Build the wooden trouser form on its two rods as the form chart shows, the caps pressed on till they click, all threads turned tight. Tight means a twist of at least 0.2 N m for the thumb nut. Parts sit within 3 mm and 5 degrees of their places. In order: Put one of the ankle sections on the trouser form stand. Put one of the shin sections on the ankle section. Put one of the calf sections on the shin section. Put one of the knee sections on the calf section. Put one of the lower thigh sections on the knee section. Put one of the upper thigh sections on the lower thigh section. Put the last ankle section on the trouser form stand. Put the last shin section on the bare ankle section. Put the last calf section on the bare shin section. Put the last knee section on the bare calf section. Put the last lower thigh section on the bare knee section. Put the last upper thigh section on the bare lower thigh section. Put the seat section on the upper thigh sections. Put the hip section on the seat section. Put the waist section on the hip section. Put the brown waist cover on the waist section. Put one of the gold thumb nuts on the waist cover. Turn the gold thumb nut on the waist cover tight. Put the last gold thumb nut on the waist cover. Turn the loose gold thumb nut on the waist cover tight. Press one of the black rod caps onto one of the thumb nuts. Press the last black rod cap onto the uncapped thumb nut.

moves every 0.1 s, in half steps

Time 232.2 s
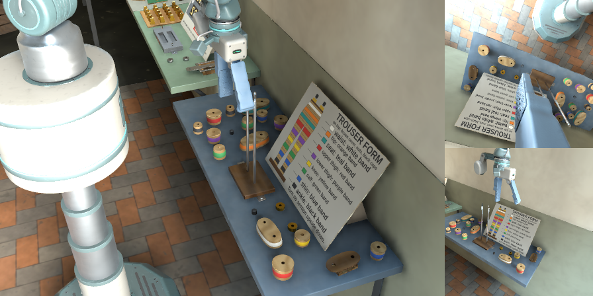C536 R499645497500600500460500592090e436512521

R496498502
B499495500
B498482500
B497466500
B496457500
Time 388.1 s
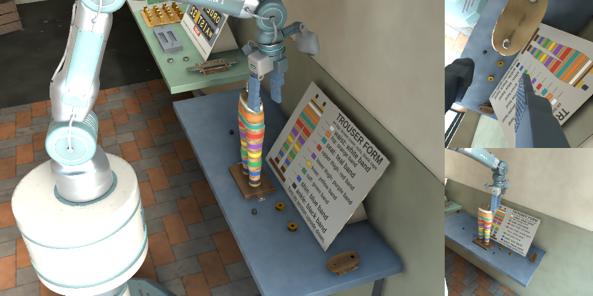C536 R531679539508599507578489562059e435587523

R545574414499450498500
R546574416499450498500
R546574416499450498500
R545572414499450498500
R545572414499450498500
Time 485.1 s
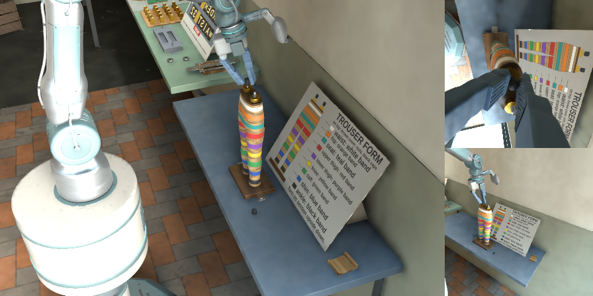C536 R515673560527596501596473500014e413582525

R498502501
hold
hold
R497504499
R497510499
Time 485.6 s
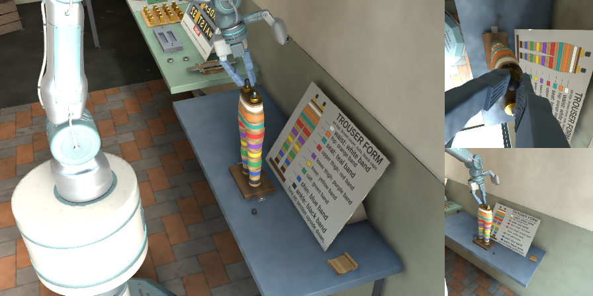C536 R515674560527596501596473500014e413582525

R497514499
R498516501
R498516501
hold
hold
R498504501
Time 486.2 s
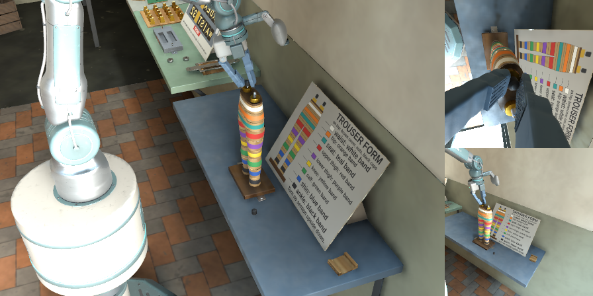C536 R515674560527596501596473500014e414582525

R498494501
R496492502
hold
hold
R496492502500500500510
R498492501500500500509
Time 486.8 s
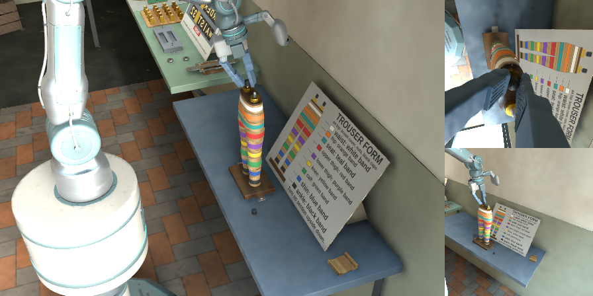C536 R515674560527596500596473500014e414582525

hold
hold
R497496499
R497498499
R497484499
R499460498
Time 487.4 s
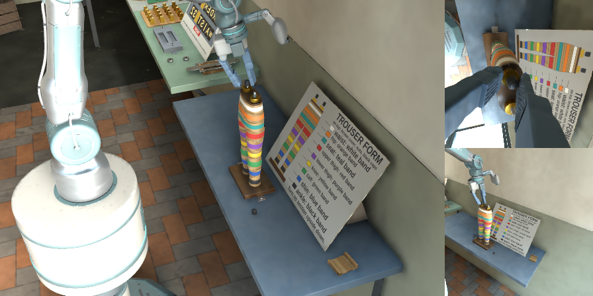C536 R515673560527596500596473500023e413582525

R504446481500496500500
R510450449501488502500
R516476418501478502500
R518512398501472502500
R516548392499466503500
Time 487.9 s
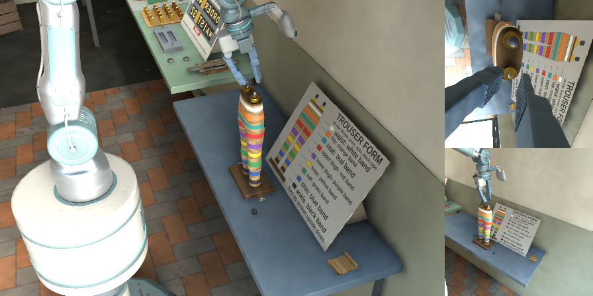C536 R518666545525597505596474513023e411581522

R511570401498464501500
R505590421498464501500
R496604443498464501500
R491616460496466502500
R490620472496468502500
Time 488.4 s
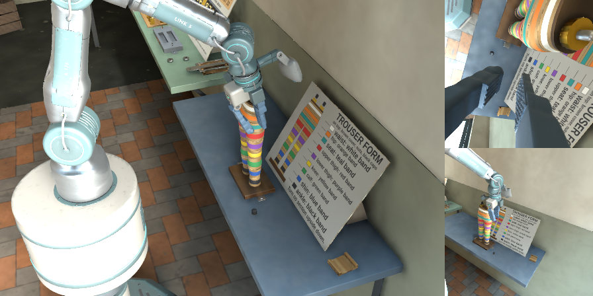C536 R519690526521597512587476544023e421583518

R488620477498470501500
R488620479498472501500
R488620479498474501500
R489620481498474501500
R490620483497476499500
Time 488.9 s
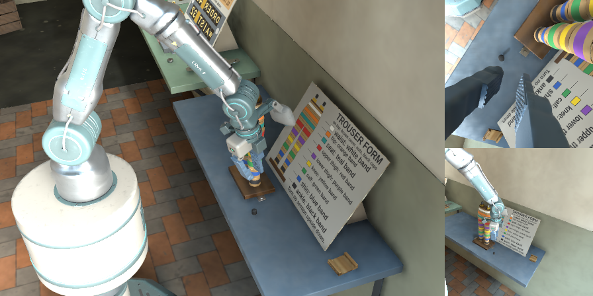C536 R517723520516598515573478565023e441590515

R491616489497478499500
R495602493498486501500
R500580500500494500500
R502550504499498498500
R499520503
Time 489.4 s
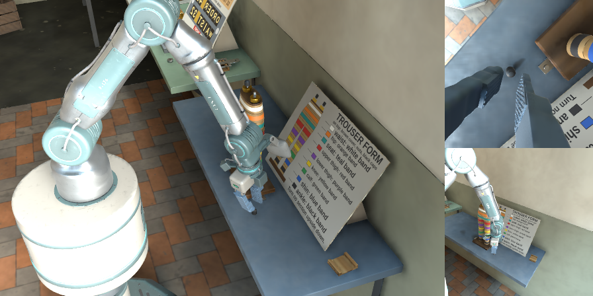C536 R517748519514598516565479573023e460602512

R496502502
hold
hold
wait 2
R499496503
hold
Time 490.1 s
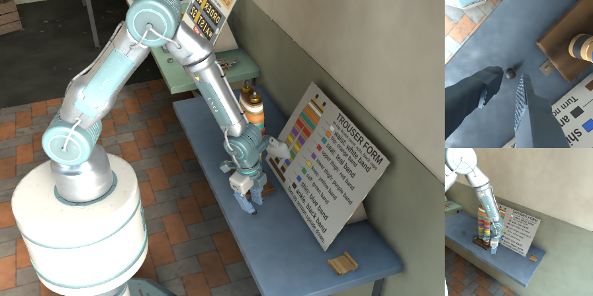C536 R517748519514598516565479573023e460602513

hold
hold
R499516503
R499534503
R500542504
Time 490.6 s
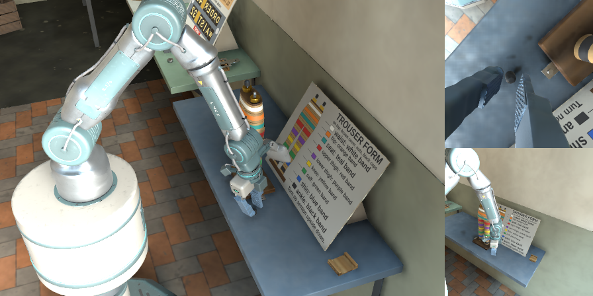C536 R517753519514598516565479573023e463604513

R500532504
R499518503
hold
hold
R498500501500500500488
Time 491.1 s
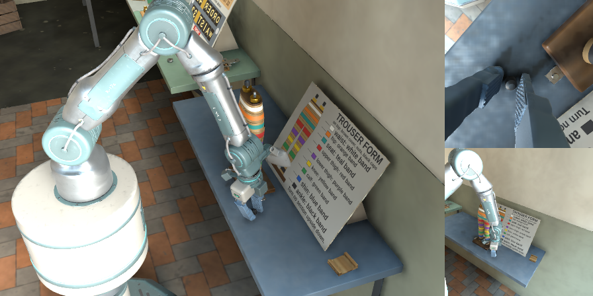C536 R517756520514598515565479573023e466607513

hold
hold
hold
hold
hold
R498494501500500500496
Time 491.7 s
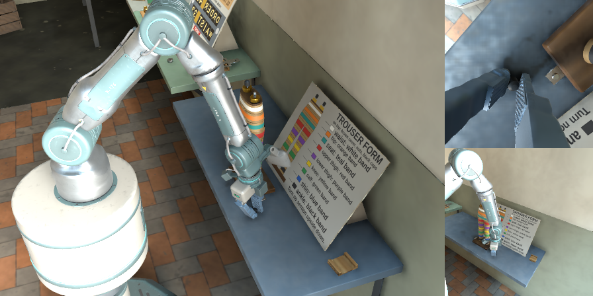C536 R517757520514598515565479573014e466607513

R498472501500500500505
R496444502
R497418503
R500402504
R504388509
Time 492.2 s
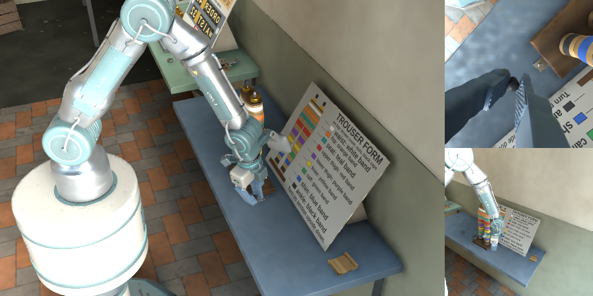C536 R517744520514598515565479573014e455598514

R506380515
R506376519502498499500
R507376521
R505376522
R503378523502498499500
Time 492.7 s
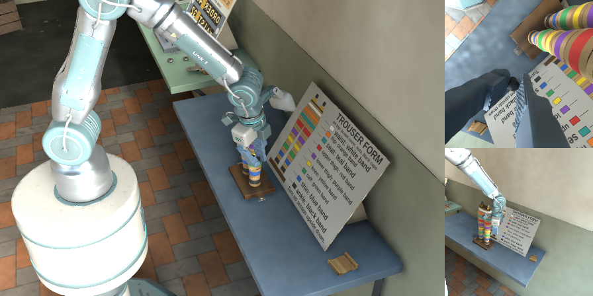C536 R519713524515598516564478573014e435587517

R502378525
R500378529502496499500
R495380537504494498500
R489384549504494498500
R489396564505492498500
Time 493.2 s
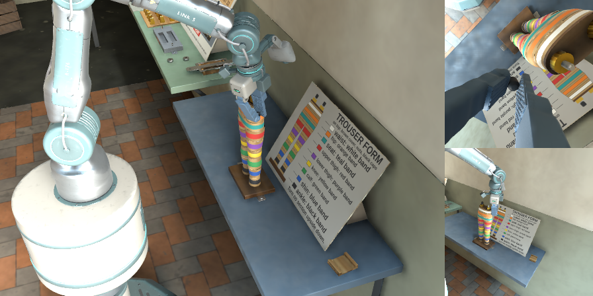C536 R519678533516597518562476575014e419583519

R493414573505490498500
R499456571
R502494563504496500500
R502510539
R499504513502500499500
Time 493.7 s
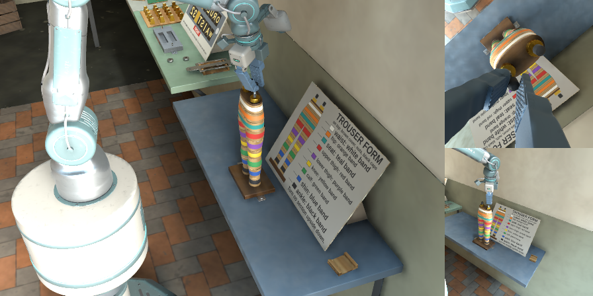C536 R519669549516596521558473577014e417582521

hold
hold
hold
hold
hold
R496498500
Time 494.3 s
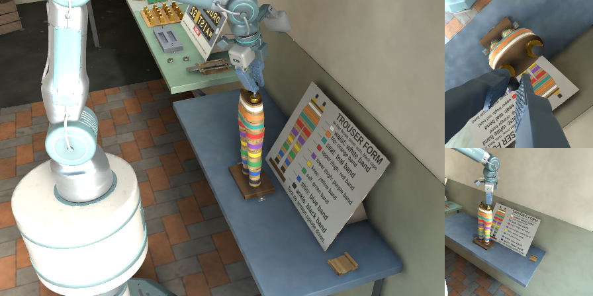C536 R519669549516596522558473577014e417582521

hold
hold
hold
R497504499
R497510497
R497512497
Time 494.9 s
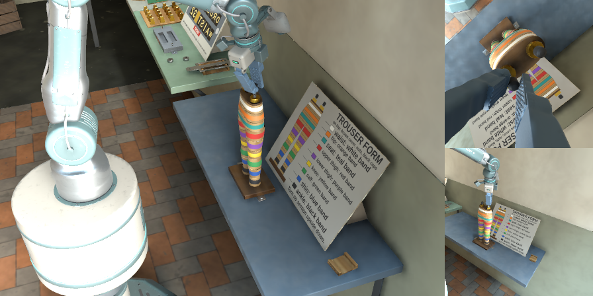C536 R519670549516596522558473577014e417582521

R497512499
R497512499
R497512499
hold
hold
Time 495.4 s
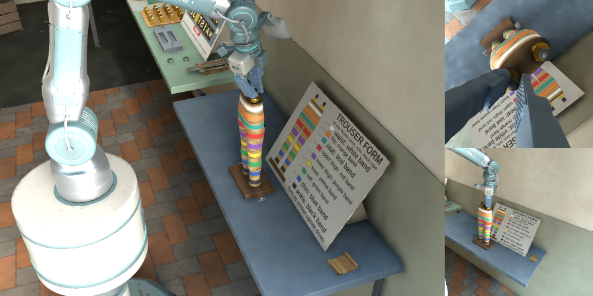C536 R519673548516596522558473577014e418582521

hold
hold
R498504501
R498510501
R498514501
R498516501
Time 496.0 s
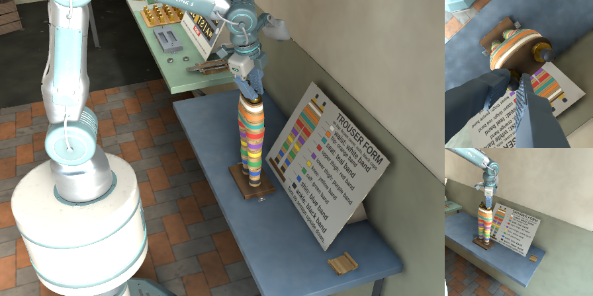C536 R519674548517596522558473577014e418582521

hold
hold
R498504501
R498494501
R498492501
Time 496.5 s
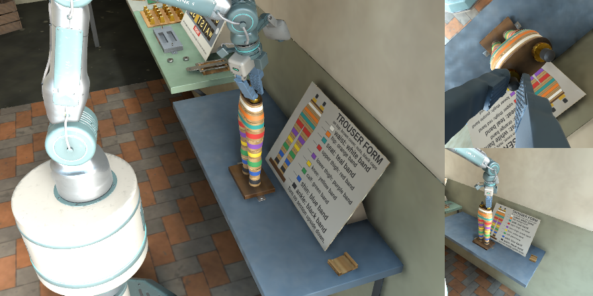C536 R519674548516596522558473577014e418583521

hold
hold
R498492501502500499510
R498492501502500499509
hold
hold
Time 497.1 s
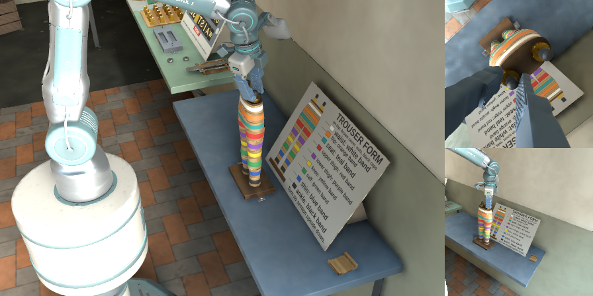C536 R519674549516596523558472577023e418582521

R497488499
R497470499
R490444498500500500508
R476424495
R456418489500500500527
